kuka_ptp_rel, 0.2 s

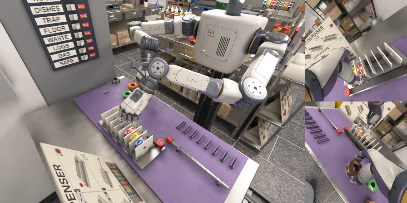R joints 75 55 -78 122 65 -64 48, 486 -124 113, -13 12 -98, 90 42 -6, 51, tips 15 13 124, 24 78 125, 7 79 125, -10 41 59, -21 40 54. L joints 74 9 -67 71 37 -79 58, 703 -10 135, 4 -7 -100, -100 -3 -4, 46, tips 15 -5 124, 15 -88 126, 6 -44 74, -10 -40 66, -21 -39 60. Torso joints 721. Base. Camera 930 323 568, -55 -53 -65, -71 70 4

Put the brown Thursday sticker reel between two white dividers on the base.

R: PTP_REL {A1 1.37, A2 -1.34, A3 1.97, A4 -3.57, A5 3.61, A6 -2.49, A7 4.82}
R: GRIP(36.7)
R: SET_ring({ring_x 0.1, ring_y 0.8, ring_z -1.3})
L: PTP_REL {A1 -0.03, A2 0.09, A3 0.03, A4 0.07, A5 0.02, A6 0.02, A7 -0.02}
L: GRIP(46.0)
